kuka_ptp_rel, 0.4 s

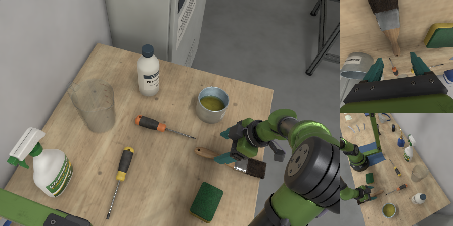R joints 28 21 19 122 -137 -55 73, 339 33 979, 1 47 -88, -100 0 0, 74. Camera -60 102 1732, 52 13 -85, 30 -95 4

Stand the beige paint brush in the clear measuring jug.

PTP_REL {A1 3.69, A2 -0.02, A3 -1.86, A4 -0.29, A5 0.59, A6 -1.14, A7 -5.06}
